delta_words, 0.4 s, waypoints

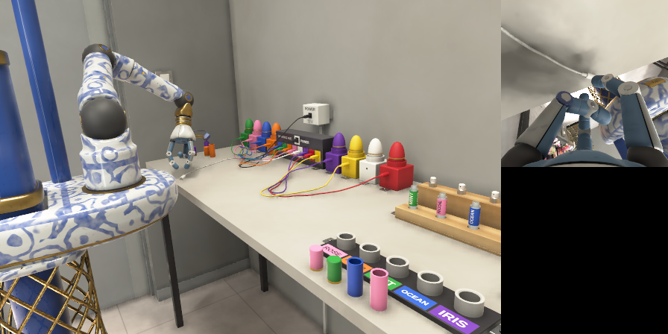R -271 318 1265, -6 91 -41, -15 -41 -90, 31, tips 0 28 102, 18 10 146, -18 10 146. Base. Camera 360, -2 26 97, 100 7 0

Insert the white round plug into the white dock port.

R right 5 down 18 near 12 cw 3 close 1t500500500i500500500m500500500 B500500500
